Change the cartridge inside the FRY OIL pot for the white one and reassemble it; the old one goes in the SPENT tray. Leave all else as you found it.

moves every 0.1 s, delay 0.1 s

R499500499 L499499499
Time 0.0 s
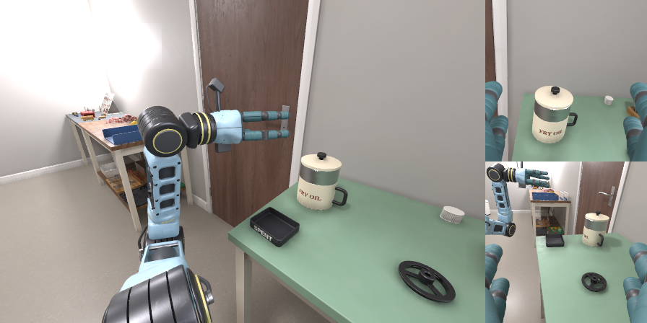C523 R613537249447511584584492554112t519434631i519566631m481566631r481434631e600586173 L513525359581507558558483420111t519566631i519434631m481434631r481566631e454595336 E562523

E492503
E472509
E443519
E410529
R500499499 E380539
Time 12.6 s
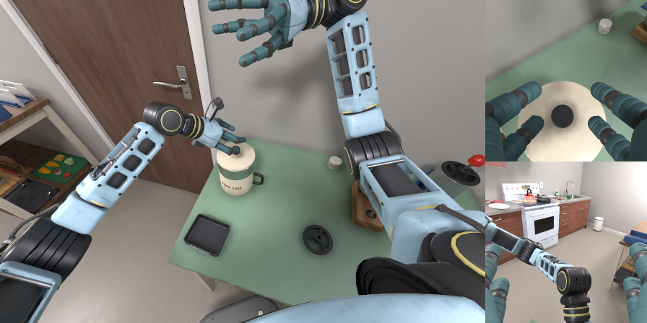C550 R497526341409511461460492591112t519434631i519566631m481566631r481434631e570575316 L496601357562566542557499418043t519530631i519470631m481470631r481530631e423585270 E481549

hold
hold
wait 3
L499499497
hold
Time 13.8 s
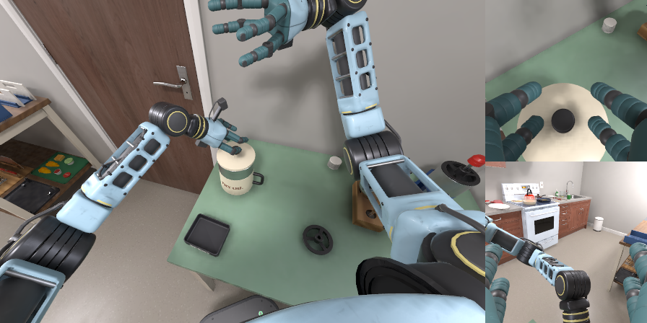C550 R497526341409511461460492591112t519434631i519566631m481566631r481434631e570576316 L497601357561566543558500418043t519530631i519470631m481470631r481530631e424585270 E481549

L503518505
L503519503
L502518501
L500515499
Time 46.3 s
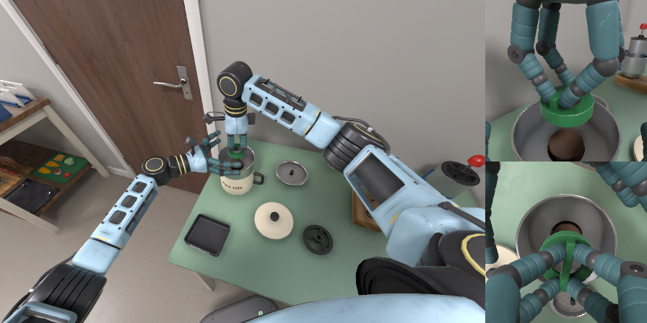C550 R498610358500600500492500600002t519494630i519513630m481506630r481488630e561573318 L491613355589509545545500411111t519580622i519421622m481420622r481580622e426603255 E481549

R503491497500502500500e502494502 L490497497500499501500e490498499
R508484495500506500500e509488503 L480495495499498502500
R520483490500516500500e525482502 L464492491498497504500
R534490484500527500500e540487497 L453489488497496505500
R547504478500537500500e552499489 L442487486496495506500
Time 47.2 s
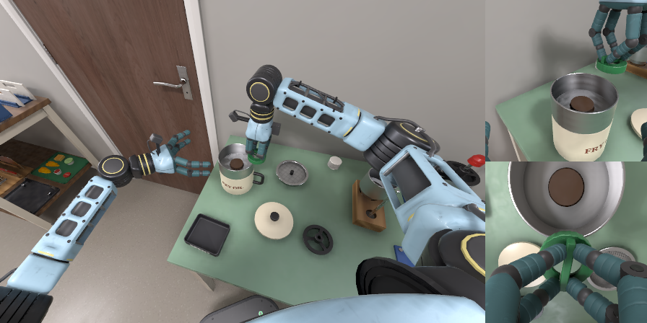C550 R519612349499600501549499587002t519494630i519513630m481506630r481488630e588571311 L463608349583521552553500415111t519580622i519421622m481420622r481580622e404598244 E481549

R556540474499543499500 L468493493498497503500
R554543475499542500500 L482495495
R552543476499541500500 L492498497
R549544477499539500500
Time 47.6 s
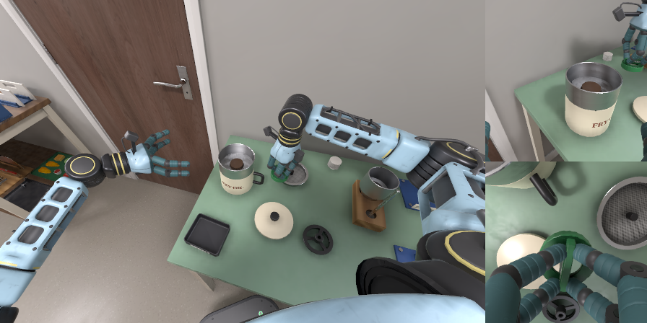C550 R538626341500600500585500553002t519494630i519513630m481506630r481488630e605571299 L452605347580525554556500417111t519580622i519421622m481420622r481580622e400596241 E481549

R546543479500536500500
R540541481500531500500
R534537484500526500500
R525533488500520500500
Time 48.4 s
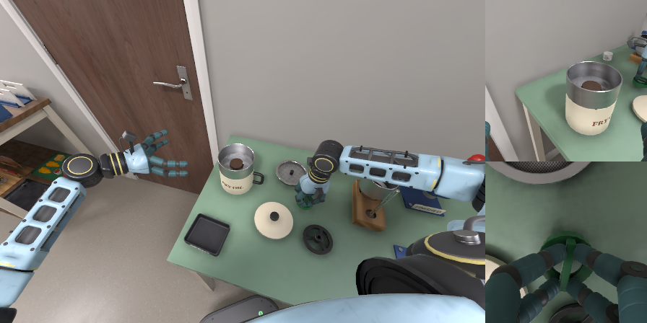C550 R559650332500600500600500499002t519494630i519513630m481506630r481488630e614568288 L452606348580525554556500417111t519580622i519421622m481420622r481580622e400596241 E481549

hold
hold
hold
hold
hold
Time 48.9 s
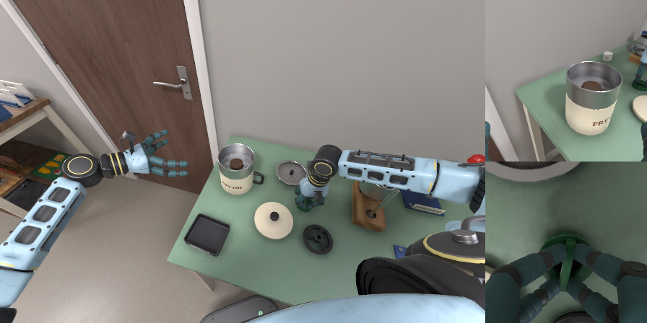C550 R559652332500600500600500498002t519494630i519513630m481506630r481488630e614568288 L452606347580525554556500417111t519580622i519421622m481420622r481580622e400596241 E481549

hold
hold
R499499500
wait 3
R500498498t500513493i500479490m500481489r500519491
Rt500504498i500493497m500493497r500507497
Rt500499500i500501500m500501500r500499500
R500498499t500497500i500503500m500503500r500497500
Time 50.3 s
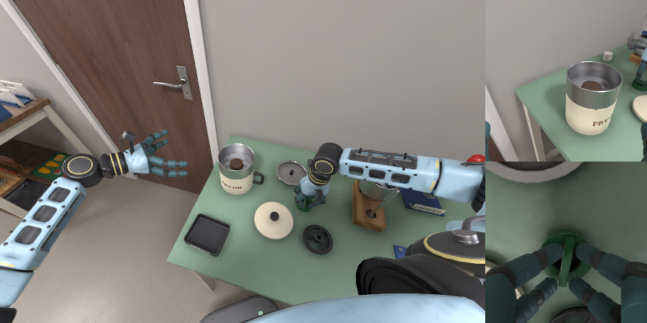C550 R558648332500600500600500498025t519482631i519523631m481517631r481477631e615566287 L452606347580525554556500417111t519580622i519421622m481420622r481580622e400596241 E481549

R467456513500486500500t500492500i500504500r500495500
R457455518500482500500
R450455520500479500500
R447456522500477500500
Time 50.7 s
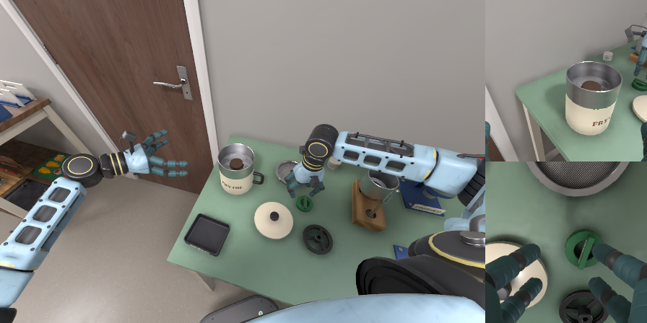C550 R547634337500600500599500514046t519469631i519531631m481531631r481468631e608571295 L452606348580525554556500417111t519580622i519421622m481420622r481580622e400596241 E481549

R445458523500476500500
R444461523500476500500
R442464524501475500500
R441466524501475500500
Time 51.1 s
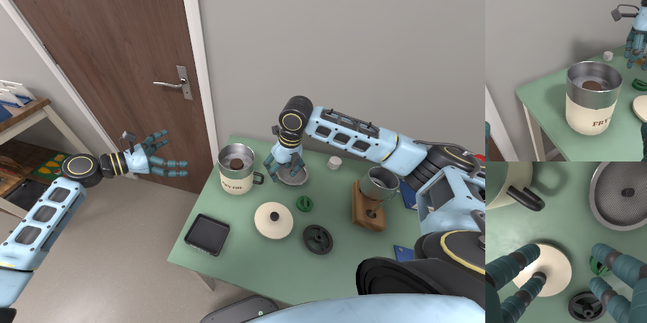C550 R529620345500600499591500541045t519469631i519531631m481531631r481469631e592575308 L452606347580525554556500417111t519580622i519421622m481420622r481580622e400596241 E481549

R439470525501474500500
R439476525501474500500e437487527
R443488523501475500500
R451501520501479501500
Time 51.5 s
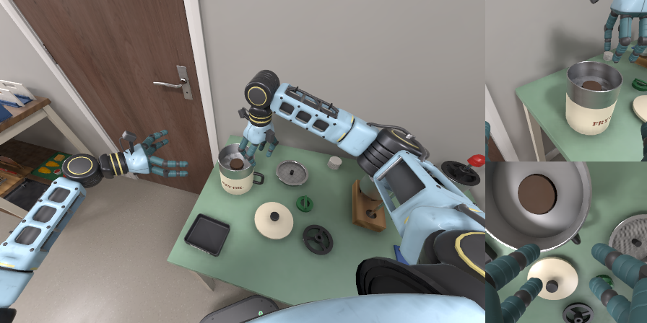C550 R509611353501600499575500566045t519469631i519531631m481531631r481469631e571572317 L452605347580525554556500417111t519580622i519421622m481420622r481580622e400596241 E481549

R466512513501485501500
R481518508501492501500
R494515503
R500509501501499501500
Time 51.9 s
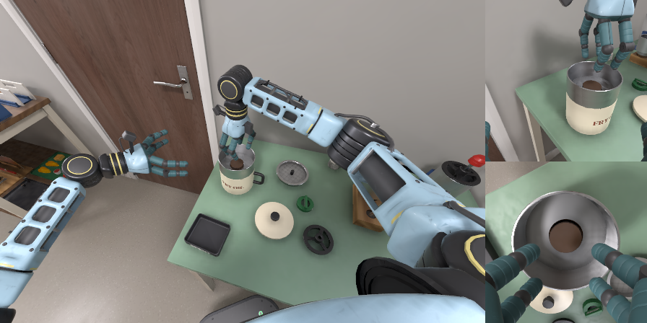C550 R498614358501600499562500578045t519469631i519531631m481531631r481469631e562571318 L452605347580525554556500417111t519580622i519421622m481420622r481580622e400596241 E481549

hold
hold
L500499499
hold
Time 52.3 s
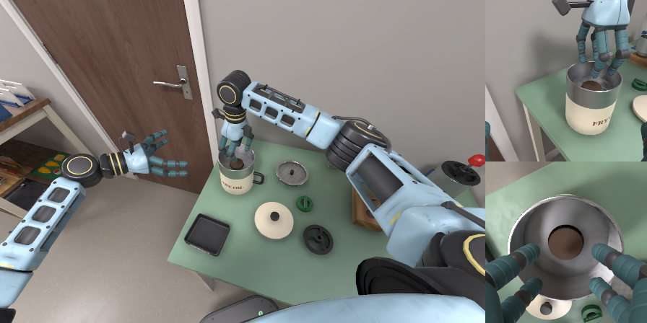C550 R497615358500600500562500579045t519469631i519531631m481531631r481469631e562572318 L452605347580525554556500417111t519580622i519421622m481420622r481580622e400596241 E481549

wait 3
R501500499
hold
hold
R501506499
R500514499
R500521499
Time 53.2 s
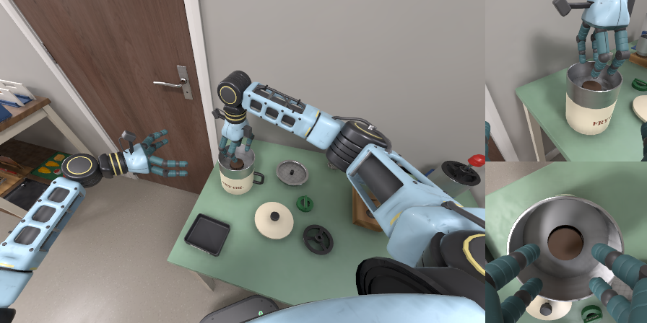C550 R498617358500600500562500578045t519469631i519531631m481531631r481469631e562573318 L452605347580525554556500417111t519580622i519421622m481420622r481580622e400596241 E481549

R500524499
R500526499
R501525499
R501522499
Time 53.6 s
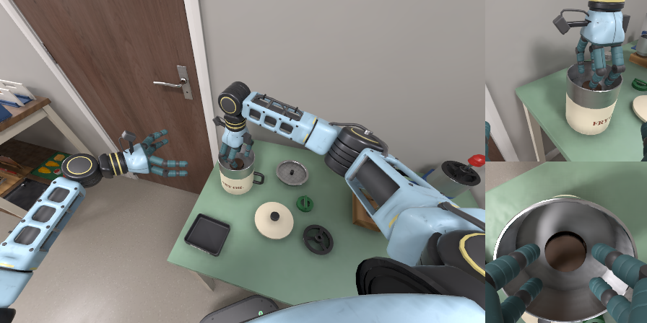C550 R497625358500600500562500578045t519469631i519531631m481531631r481469631e562576317 L452605347580525554556500417111t519580622i519421622m481420622r481580622e400596241 E481549

R501517499
R500510499
hold
hold
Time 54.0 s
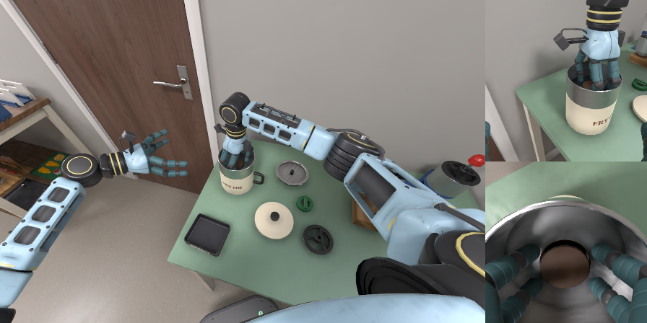C550 R497630359500600500562500578045t519469631i519531631m481531631r481469631e562578316 L452605347580525554556500417111t519580622i519421622m481420622r481580622e400596241 E481549

hold
Rt500505500i500494500m500495500r500505500
Rt500501500i500498500m500498500r500502500
Rt500504499i500493499m500493499r500507499
Rt500508499i500488498m500488498r500512498
Rt500509498i500486497m500486497r500514497
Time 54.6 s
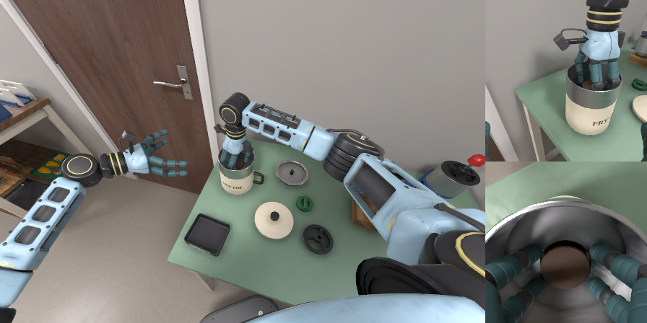C550 R497630359500600500562500578039t519472630i519528631m481527630r481472630e562578316 L452605347580525554556500417111t519580622i519421622m481420622r481580622e400596241 E481549

Rt500508498i500487497m500488497r500512497
R501499499t500508499m500490498r500511498
R501490499
R501477499i500490498
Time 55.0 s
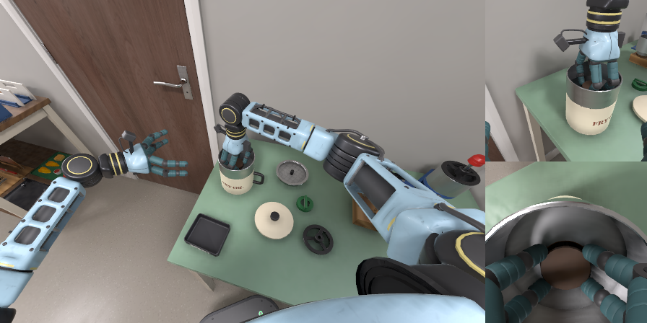C550 R497630359500600500562500578030t519476630i519522630m481522630r481477630e562578316 L452605347580525554556500417111t519580622i519421622m481420622r481580622e400596241 E481549

R501460499m500490497e500482506
R500447498
R500443496500498500500
R498447491500495500500
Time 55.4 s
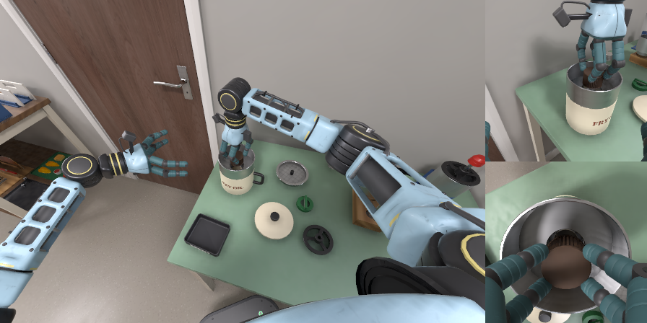C550 R497615358500600500562500579030t519477630i519523630m481522630r481478630e562572318 L452605347580525554556500417111t519580622i519421622m481420622r481580622e400596241 E481549

R492463478499486500500
R485481463499475500500e500488503
R479503448499465499500e500496501
R477518439500459499500
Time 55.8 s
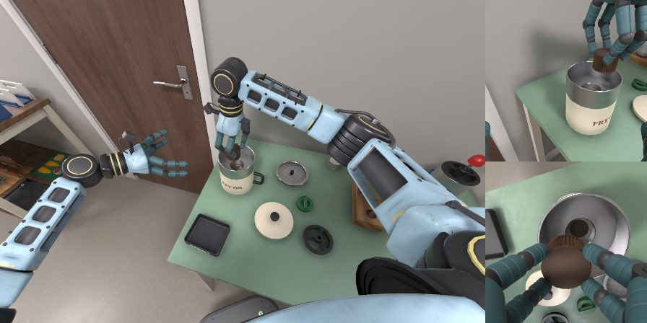C550 R493606348500600500542500591030t519477630i519523630m481522630r481478630e562568319 L452605347580525554556500417111t519580622i519421622m481420622r481580622e400596241 E481549

R475530435499457500500
R475537435499457500500
R475542437499458500500
R476545438499459500500
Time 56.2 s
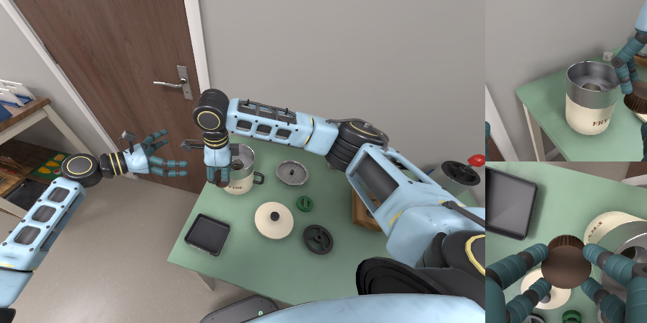C550 R485617327501600501493499600030t519477630i519523630m481522630r481478630e560573318 L452605347580525554556500417111t519580622i519421622m481420622r481580622e400596241 E481549

R478546441499461500500
R480546446499464501500
R483546454499470501500e483517492
R487545464499476501500e485517491
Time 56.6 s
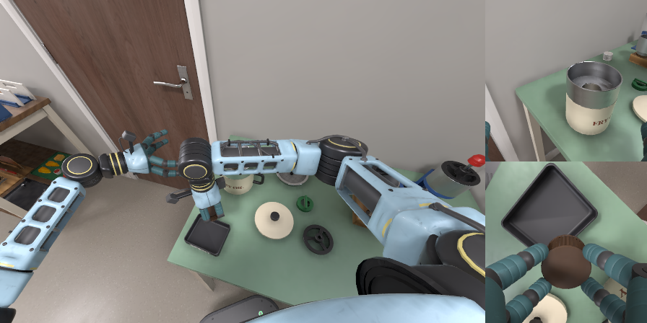C550 R478633309501600500452500588030t519477630i519523630m481522630r481478630e554580315 L452605347580525554556500417111t519580622i519421622m481420622r481580622e400596241 E481549

R492542477499485500500e490519490
R497537489
R500530496
R501523499
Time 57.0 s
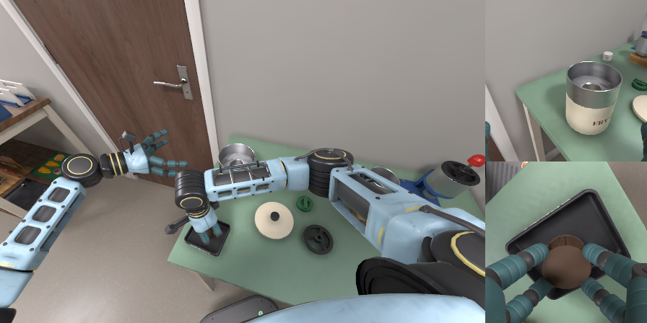C550 R476646303501600500441501581030t519477630i519523630m481522630r481478630e551586312 L452605347580525554556500417111t519580622i519421622m481420622r481580622e400596241 E481549

R501513499
R501506499
hold
hold
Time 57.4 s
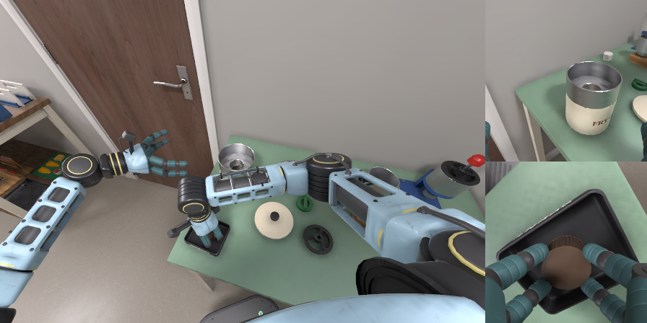C550 R475650304501600500441501581029t519477630i519523630m481522630r481478630e551587312 L452605347580525554556500417111t519580622i519421622m481420622r481580622e400596241 E481549

R501501500t500505499i500492498m500492498r500507498
Rt500502499i500497499m500497499r500502499
Rt500499500i500501500m500501500r500499500
R501500499t500497500i500503500m500503500r500497500
R501493499t500495500i500505500m500505500r500495500
R503484501501501500500t500491500i500510500m500510500r500491500
R511478506501508500500m500509501r500492501
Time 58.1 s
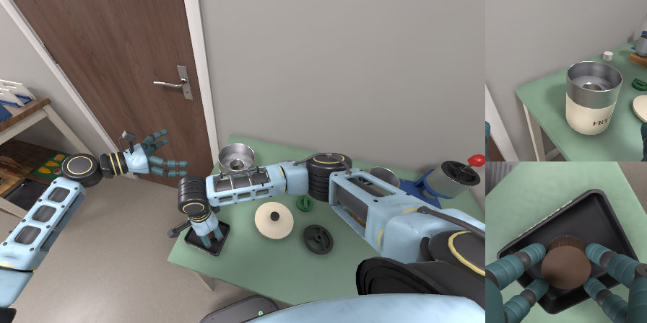C550 R476648303501600500441501581040t519471630i519528630m481527630r481472630e551587312 L452605347580525554556500417111t519580622i519421622m481420622r481580622e400596241 E481549

R523479512500516500500t499496501i500506501m500506501
R538484521500528500500
R550489529500537500500r500499500
R559493534500544500500
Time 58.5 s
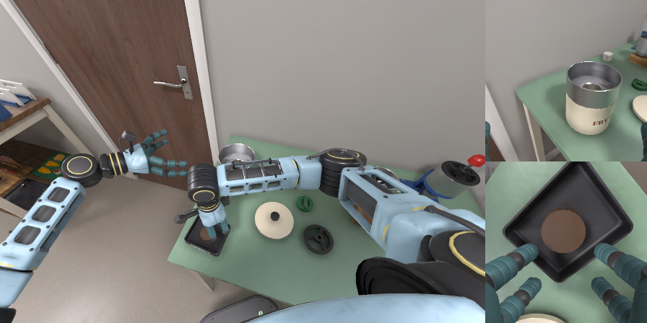C550 R486642310500600500465500594050t518467631i519534631m481533631r481467631e562585313 L452605347580525554556500417111t519580622i519421622m481420622r481580622e400596241 E481549

R563495536500547500500e560491492
R565496537500549500500
R565497538500549499500
R565498538500549499500
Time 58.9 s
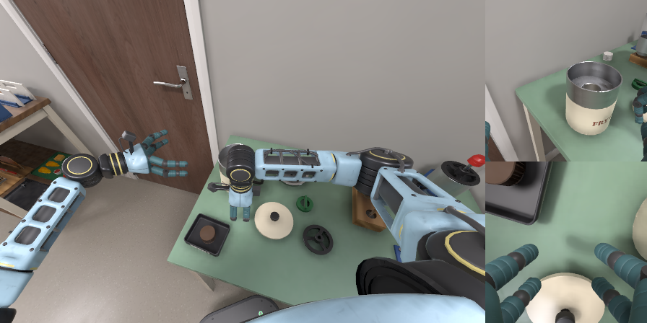C550 R507640322499600499520501598050t518467631i519534631m481533631r481467631e582582309 L452605347580525554556500417111t519580622i519421622m481420622r481580622e400596241 E481549

R565499538500549499500
R565500537500549499500
R565500537500549499500
R565500537500548499500
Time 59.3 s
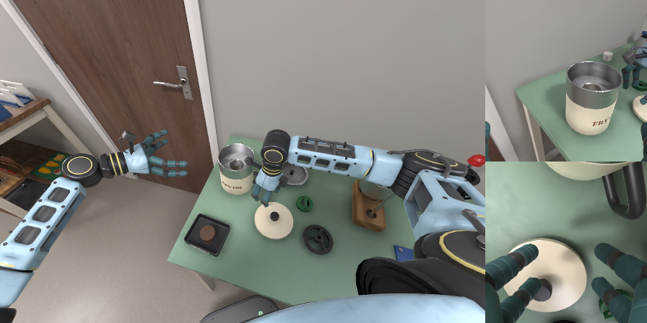C550 R528640335500600499570501571050t518467631i519534631m481533631r481467631e597578303 L452605347580525554556500417111t519580622i519421622m481420622r481580622e400596241 E481549

R565500538501548499500e527482484
R565500538501548499500
R565501537501549499500
R564501537501549500500
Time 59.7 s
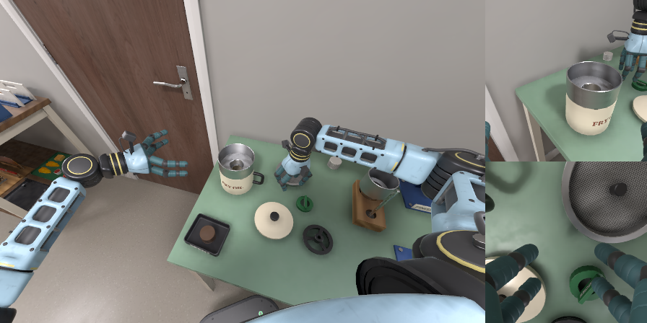C550 R550641349500600499598501522050t518467631i519534631m481533631r481467631e605572297 L452605347580525554556500417111t519580622i519421622m481420622r481580622e400596241 E481549

R564501537501549500500
R564501537500549499500
R564502537500549499500
R564502537500548499500
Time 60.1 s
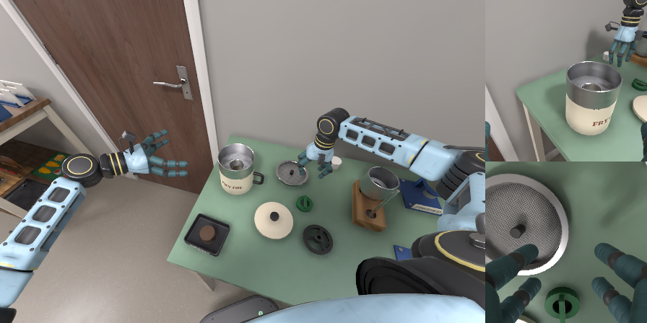C550 R572641362499600499594500465050t518467631i519534631m481533631r481467631e607571296 L452605347580525554556500417111t519580622i519421622m481420622r481580622e400596241 E481549

R563502537501548499500
R559502534501545499500
R553502531501541499500
R541502524501532499500
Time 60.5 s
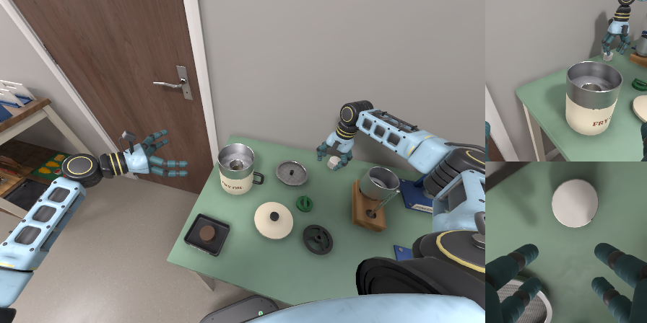C550 R593642374498600499562500422050t518467631i519534631m481533631r481467631e603572300 L452605347580525554556500417111t519580622i519421622m481420622r481580622e399596241 E481549

R529501517501523499500
R516500509501513498500
hold
hold
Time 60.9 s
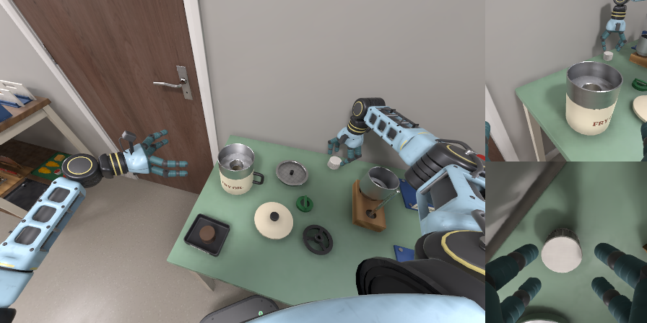C550 R601643379499600500544500410050t518467631i519534631m481533631r481467631e598573303 L452605347580525554556500417111t519580622i519421622m481420622r481580622e400596241 E481549

hold
hold
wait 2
R497498498
hold
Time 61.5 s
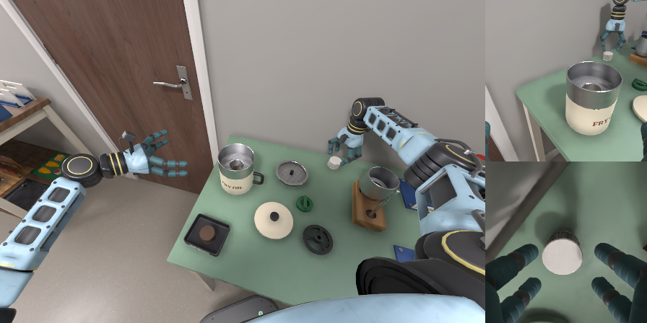C550 R601643379500600500544500410050t518467631i519534631m481533631r481467631e599573303 L452605347580525554556500417111t519580622i519421622m481420622r481580622e400596241 E481549

hold
hold
R499499499
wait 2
R498505500t500501500i500498500m500499500r500501500
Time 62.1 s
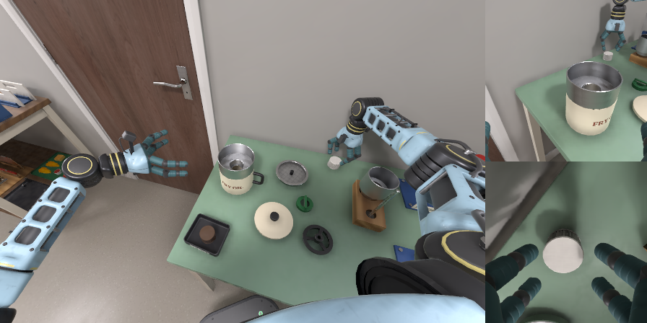C550 R600643379500600500544500410050t518467631i519534631m481533631r481467631e599573303 L452605347580525554556500417111t519580622i519421622m481420622r481580622e400596241 E481549

R497511501
R497516501
R498517500500500500500
R498516499
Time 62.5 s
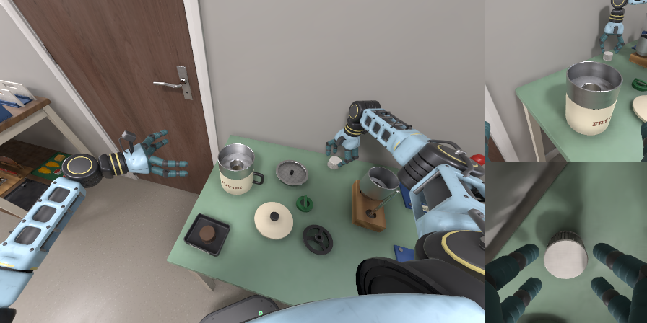C550 R599648380500600500544500410048t518468631i519532631m481533631r481468631e596575305 L452605347580525554556500417111t519580622i519421622m481420622r481580622e400596241 E481549

R499513499
R499508499
hold
hold
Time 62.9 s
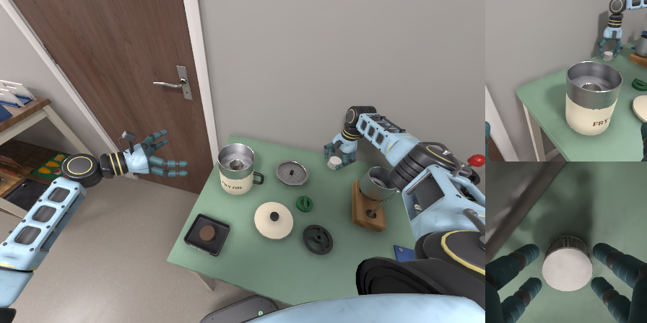C550 R599651380500600500544500410048t518468631i519532631m481533631r481468631e593576306 L452605347580525554556500417111t519580622i519421622m481420622r481580622e400596241 E481549

hold
Rt500506500i500494500m500494500r500506500 Lt500506496i500493496m500493496r500507496
Rt500502500i500497500m500498500r500502500
Rt500505499i500492499m500492499r500508499
Rt500506500i500494500m500495500r500505500
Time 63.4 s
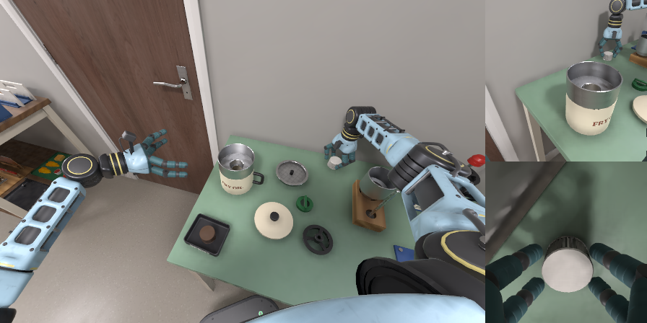C550 R599651380500600500544500410040t518471631i519528631m481529631r481471631e593577306 L452605347580525554556500417111t519584620i519416620m481414619r481585619e400596241 E481549

Rm500495500r500505500 Lm500499499
Rt500505500i500495500m500496500r500504500 Li500498499
Rt501500500i500499500m500495500r500505500
Rt500503499i500495499m500497499r500503499
Rt500507498i500490497m500492498r500508498
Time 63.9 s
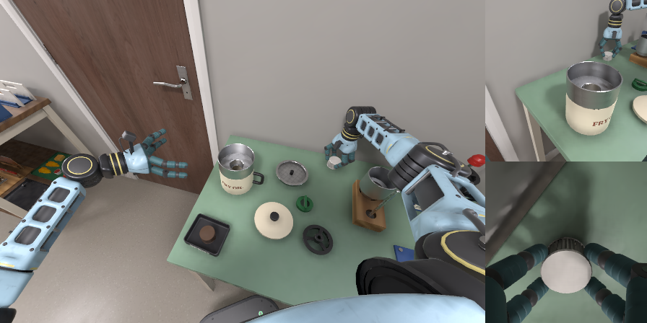C550 R599651380500600500544500410032t519476631i519524632m481524631r481476631e593577306 L452605347580525554556500417111t519584620i519414619m481413618r481586619e400596241 E481549

Rt500508498i500489497m500491498r500509498
Rm500491498 L501499499
Rr500508498 L509500501501501499500
R499497498 L521500503502502498500
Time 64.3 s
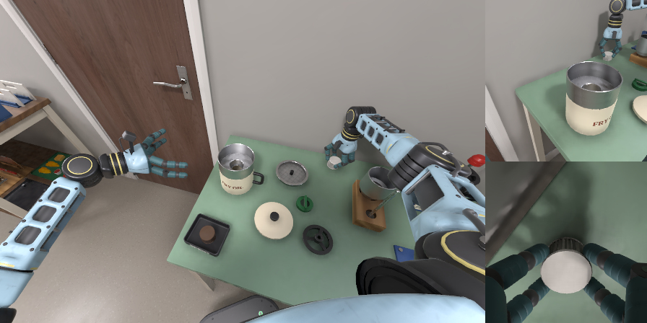C550 R599651380500600500544500410029t519477631i519523631m481524631r481477631e593577306 L453605348580525554556500417111t519584620i519413618m481413618r481586619e400596241 E481549

R498489498500499500500e504493500 L537501506503504496500
R495478497500498500500 L551502509504505495500
R483466495500493500500 L562505511504507493500
R469459492500486500500 L567508512504507493500
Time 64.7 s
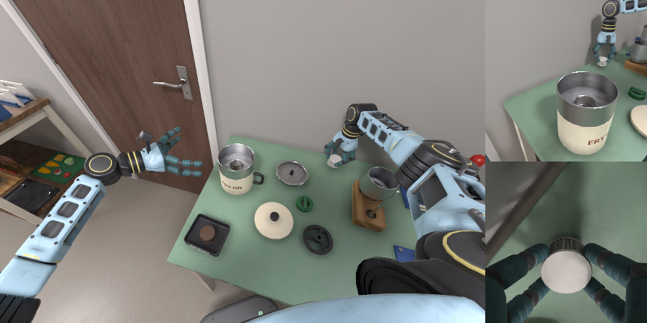C550 R597646379500600500546500411029t519478631i519523631m481524631r481477631e597574304 L468606351584519550551500414111t519584620i519413618m481413618r481586619e408599247 E481549

R454457489500479500500i500489497m500490497r500509497 L565514512504506493500e545509527
R444458487500474500500t500507498i500488496m500489497r500511497 L559519511504505494500e545507524
R436461485499471501500t500508497i500486495m500487496r500512496 L545529509503503495500e542505519
R433464485499470501500i500487496 L532537508501502497500e539504515
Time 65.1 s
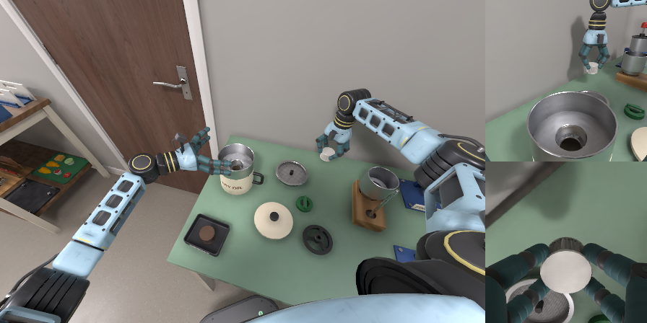C550 R581632376500600501568500427028t519478631i519523631m481523631r481477631e601570302 L488612355589510545545500411111t519584620i519413618m481413618r481586619e423602255 E481549

R431468485499469501500 L520542506e534501513
R430470485500469500500 L514540505
R429472484500468500500 L509533503
R429473484500468500500 L507525501
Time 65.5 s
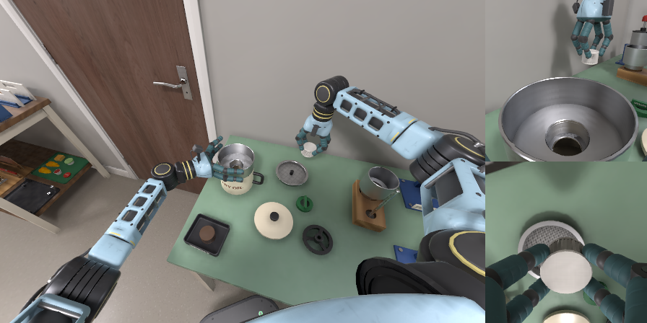C550 R558622371500600500590500455028t519478630i519522631m481523631r481477631e598569305 L494626357590508544544500410111t519584620i519413618m481413618r481586619e433602259 E481549

R429475484499467501500 L503515500
R429476484499467501500e467497521
R428478484499467500500
R428479484500468500500t499505499i501491498m501492498r501507498
